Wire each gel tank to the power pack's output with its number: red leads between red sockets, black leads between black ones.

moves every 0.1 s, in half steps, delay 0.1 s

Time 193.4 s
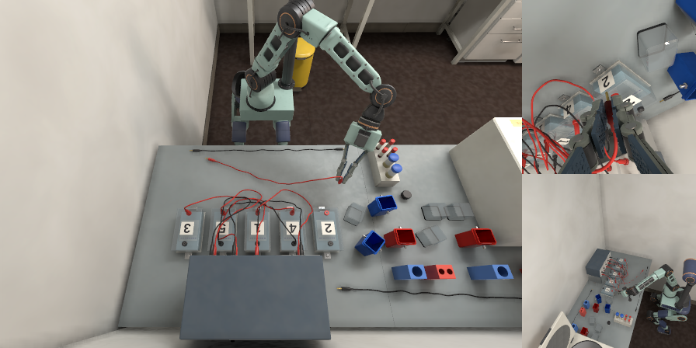C563 R568683339472574439589497455010e528606440

R473540440493494507500
R475530447496496503500
R473520450
R478510453
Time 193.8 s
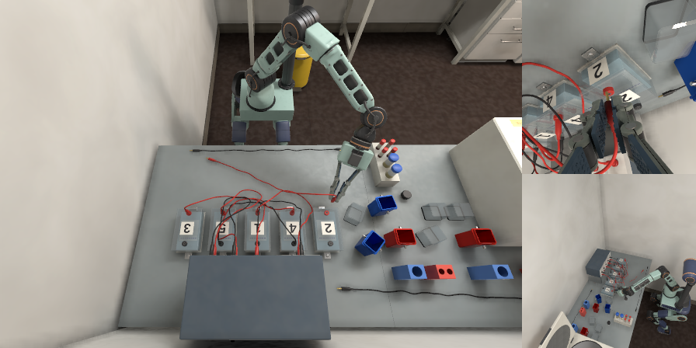C563 R563689327471571436591500458010e530609434

R481504461
R490500477
hold
hold
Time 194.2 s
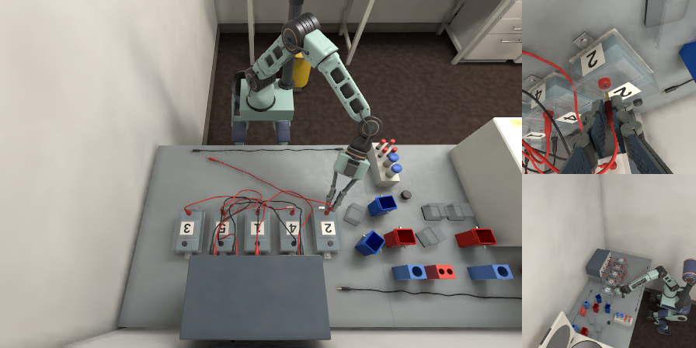C563 R560690321471571436591499458010e529611431

hold
hold
R498508500
R498514500
R500516500
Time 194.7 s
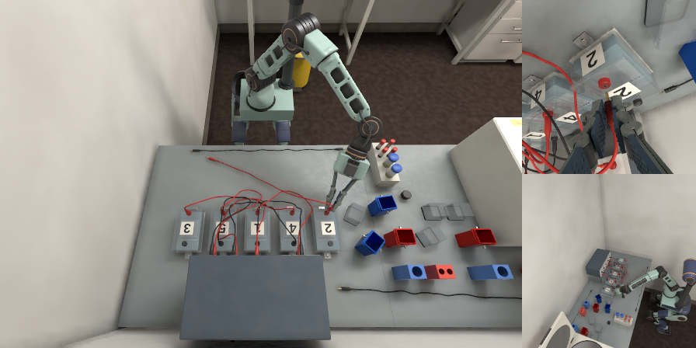C563 R560691321471571436591499458010e530611431

R500516500
R500520500
R500526500
R500540500
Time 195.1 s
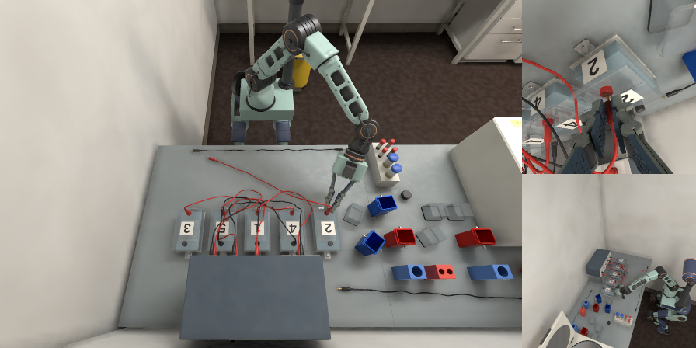C563 R560694321471570435591499458010e531612430

R500546500
R500540500
hold
hold
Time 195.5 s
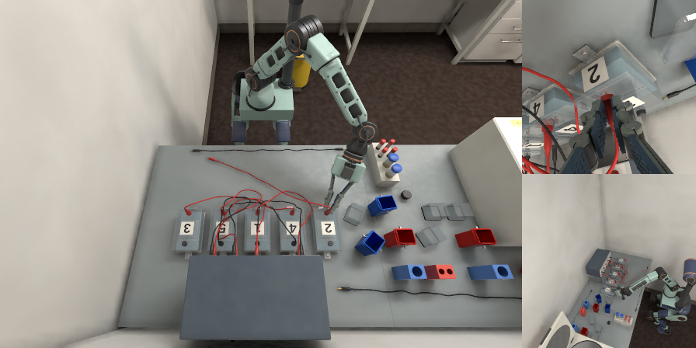C563 R560697321470568433591498458010e532612430

R498522500
R498508500
R498500500
R500496500
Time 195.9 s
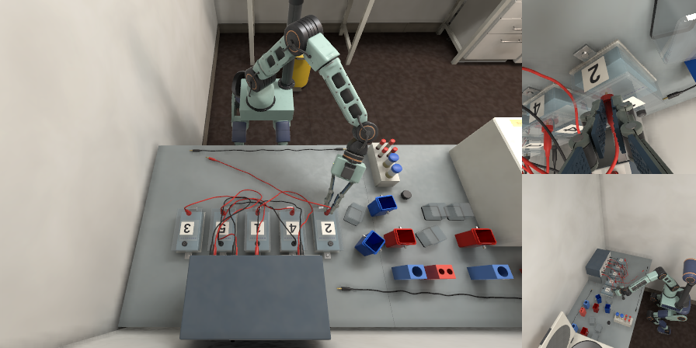C563 R560696321471570435591499458010e531612430

hold
hold
R500496502500500500514
hold
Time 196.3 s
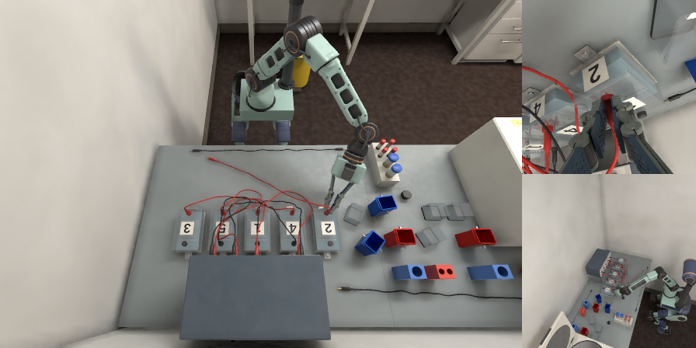C563 R560696321471571436591499458010e531612430

hold
hold
hold
hold
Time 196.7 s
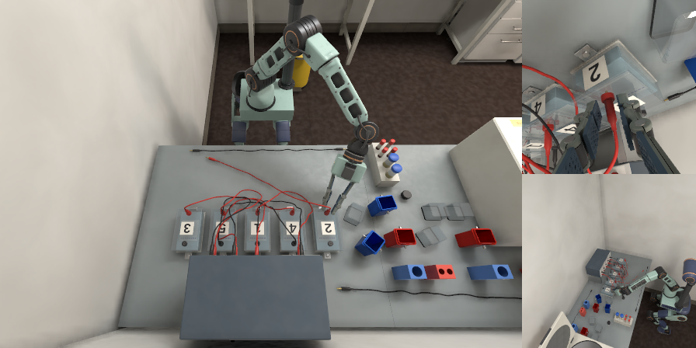C563 R560696321471571436591499458024e531612430

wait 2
R507478515
R514452534
R515430554500502500500
R503428564500508500500
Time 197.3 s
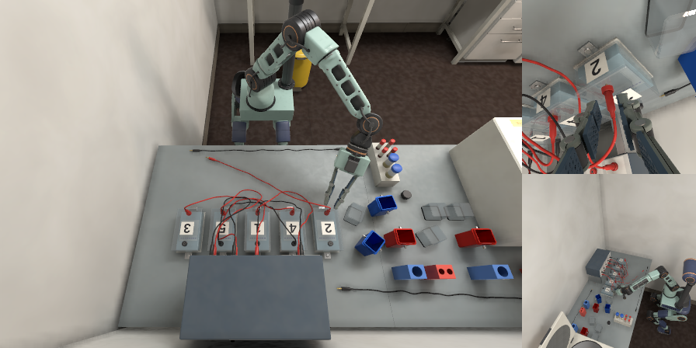C563 R562687328471571436591499458024e529608436

R459448568502522498500
R411478564501534496500
R384502556503540495500
R375512552503542495500
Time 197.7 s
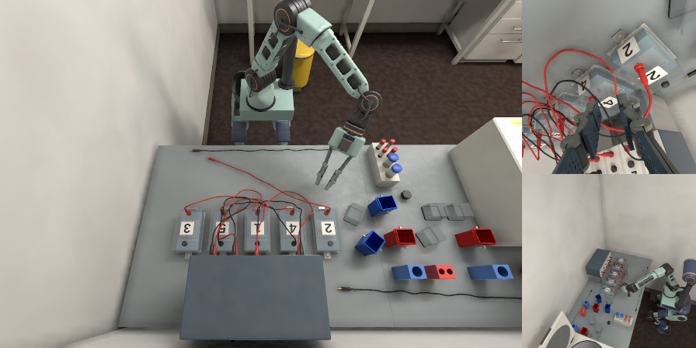C563 R547680342460572443580497440024e521602445

R377516549503544495500
R377516549503544495500
R377516549503544495500
R376516548503546495500
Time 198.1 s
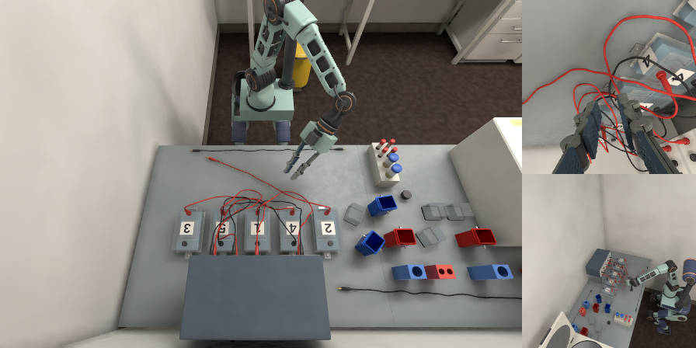C563 R520684352448575459557495418024e514599450

R379516549503546495500
R381516549503544495503
R377516551505544495500
R379516549505544495500
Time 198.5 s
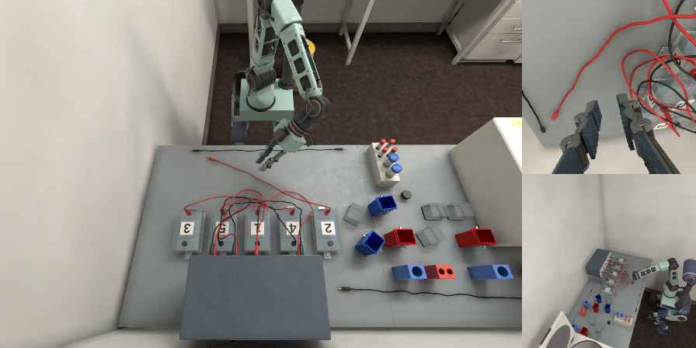C563 R494687363441578480527495404027e508598453

R379516549503544495500
R381516549501542496500
R381518549502540498500
R386524546504540497500
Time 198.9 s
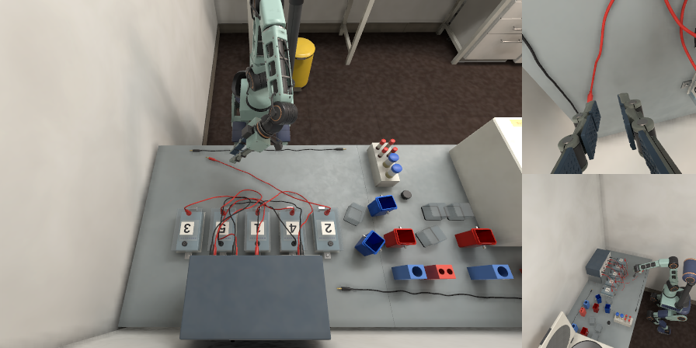C563 R467691374441581500495497400027e503597452

R405534539503534495500
R424544529502528498500
R445550522502522500500
R466548512500516500500
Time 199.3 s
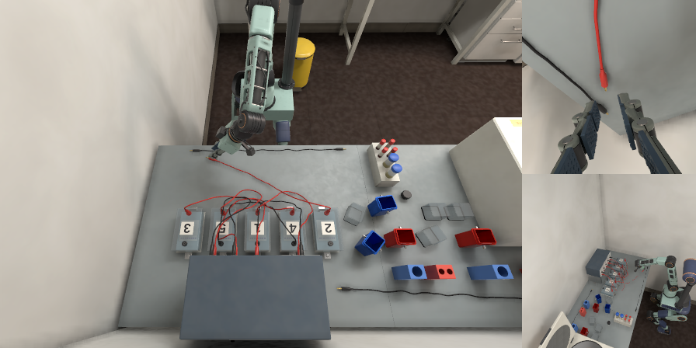C563 R450700380445582515473499404027e502599445

R485528505
hold
hold
R502500500
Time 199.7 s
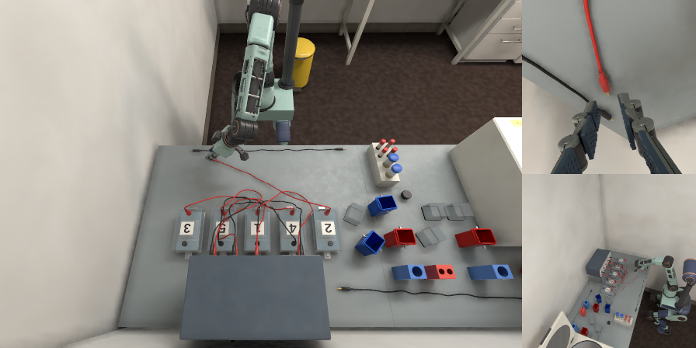C563 R448704381445582517469499405027e502600442

hold
hold
R500524500500506498496
R500546500500510498500
R498542498
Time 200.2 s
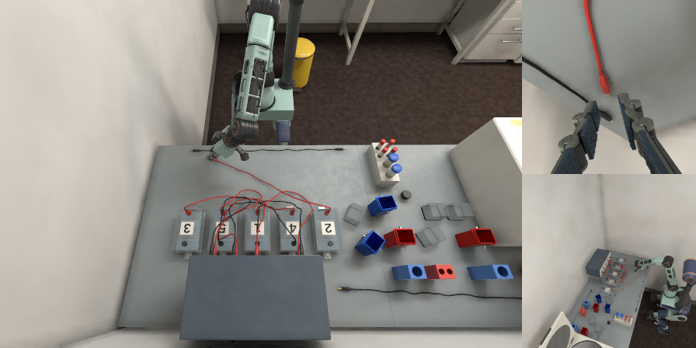C563 R448707381446582518467499406024e503602438

R500524500
R500512500500500500500
R500508500
hold
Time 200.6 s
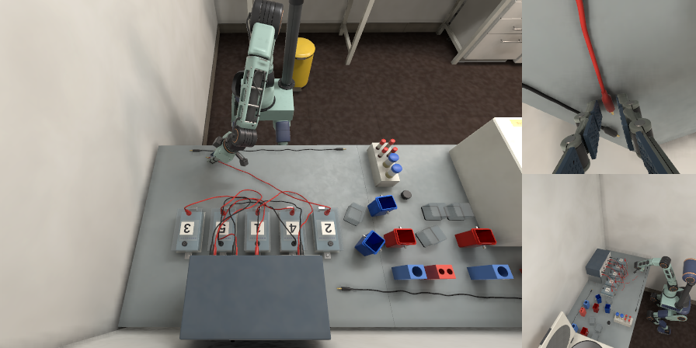C563 R448712381446582519465499406023e503603436

R500506500500500500490
R500506500500500500490
R500506500500500500490
R500504498500500500487
